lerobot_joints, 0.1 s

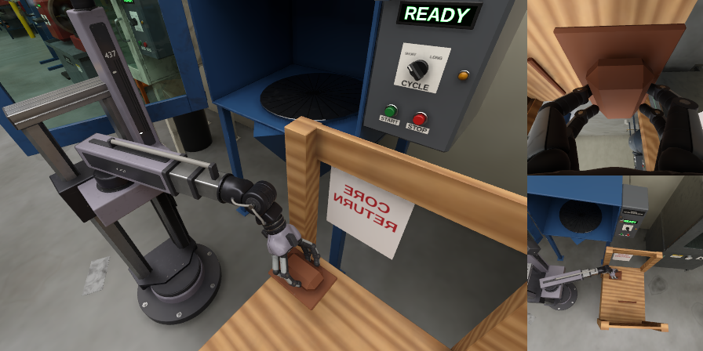R joints -19 60 60 -12 -59 -68, 753 194 760, 55 0 -84, 0 100 0, 63, tips 19 -34 146, 18 46 146, -18 46 146, -18 -34 146. Torso joints 637. Camera 993 -99 1448, -58 49 -65, 70 70 -10
{"j1.pos": -18.9, "j2.pos": 60.3, "j3.pos": 60.3, "j4.pos": -12.2, "j5.pos": -58.9, "j6.pos": -67.5, "grip.pos": 50, "thumb_x.pos": 18.5, "thumb_y.pos": -33.5, "thumb_z.pos": 146.1, "index_x.pos": 18.4, "index_y.pos": 45.5, "index_z.pos": 146.4, "middle_x.pos": -18.4, "middle_y.pos": 45.5, "middle_z.pos": 146.4, "ring_x.pos": -18.4, "ring_y.pos": -33.6, "ring_z.pos": 146.1, "t1.pos": 636.7}

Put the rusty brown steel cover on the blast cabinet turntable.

{"j1.pos": -18.9, "j2.pos": 60.8, "j3.pos": 60.8, "j4.pos": -12.0, "j5.pos": -59.1, "j6.pos": -67.6, "grip.pos": 38, "thumb_x.pos": 18.4, "thumb_y.pos": -1.2, "thumb_z.pos": 133.9, "index_x.pos": 18.4, "index_y.pos": -4.3, "index_z.pos": 131.5, "middle_x.pos": -18.4, "middle_y.pos": -4.2, "middle_z.pos": 131.5, "ring_x.pos": -18.4, "ring_y.pos": 12.1, "ring_z.pos": 125.5, "t1.pos": 665.1}
